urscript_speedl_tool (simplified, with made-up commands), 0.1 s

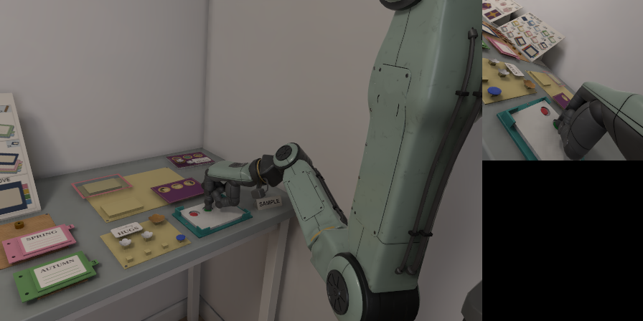R -47 440 783, -32 93 19, -81 -37 46, 0, tips 27 53 97, 23 57 149, 8 52 90, -13 49 80. Base. Camera 461, 3 37 93, 100 -8 0

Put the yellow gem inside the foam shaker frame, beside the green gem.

speedl(in_tool([0.000, 0.013, -0.036, 0.00, 0.00, 0.00]), a=5)
rq_move(255)
set_thumb([0.000, 0.000, 0.000])
set_index([-0.004, 0.017, 0.003])
set_middle([0.000, 0.000, 0.000])
set_ring([0.000, 0.000, 0.000])
set_base([0.000, 0.000, 0.00])
